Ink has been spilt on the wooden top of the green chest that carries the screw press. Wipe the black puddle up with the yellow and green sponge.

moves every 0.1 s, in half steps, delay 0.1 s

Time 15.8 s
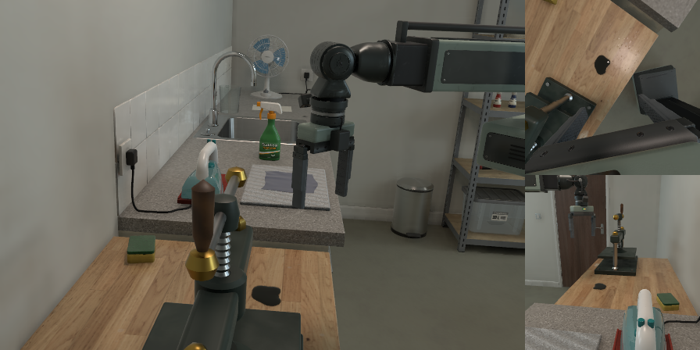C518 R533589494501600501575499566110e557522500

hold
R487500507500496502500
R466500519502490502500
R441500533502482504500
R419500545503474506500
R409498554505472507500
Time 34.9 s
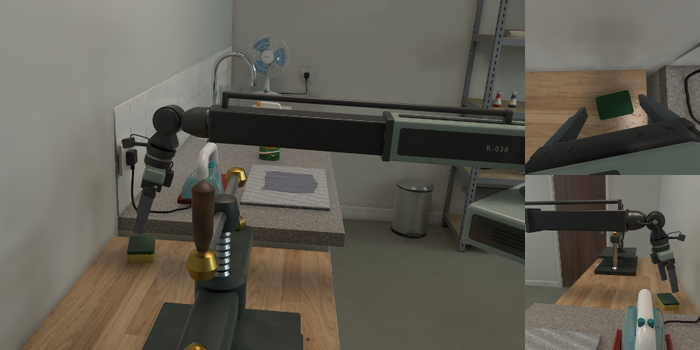C518 R431629551473596496484500599110e474565552

R500466500e492464499
hold
hold
hold
hold
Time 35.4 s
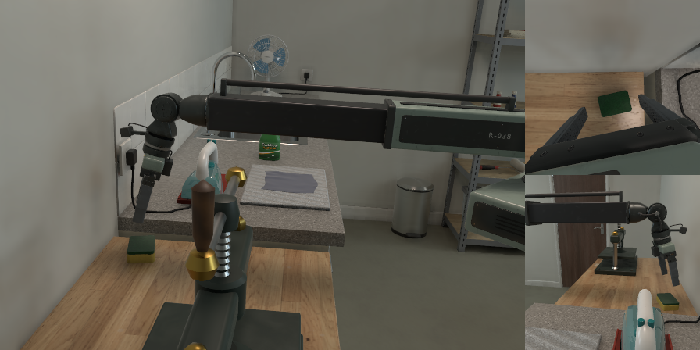C518 R431623551475597496484500599110e473558551

hold
hold
hold
hold
hold
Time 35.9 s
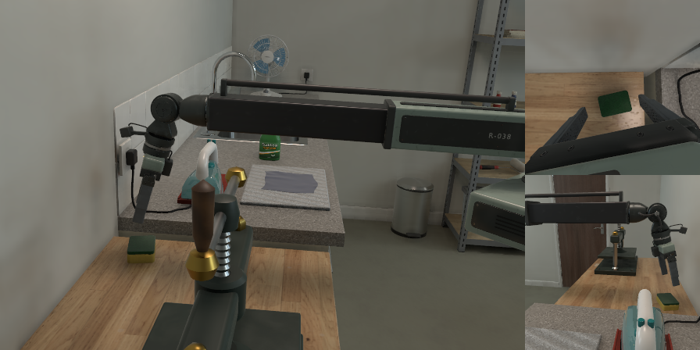C518 R431623551475597496484500599110e473558551

hold
hold
hold
hold
hold
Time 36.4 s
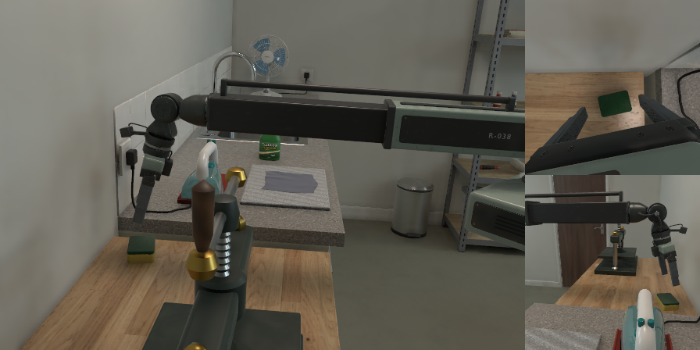C518 R431623551475597496484500599110e473558551

hold
hold
hold
hold
hold
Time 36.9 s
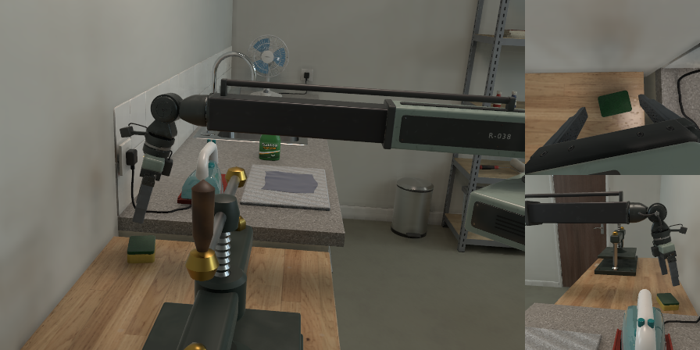C518 R431623551475597496484500599110e473558551

done
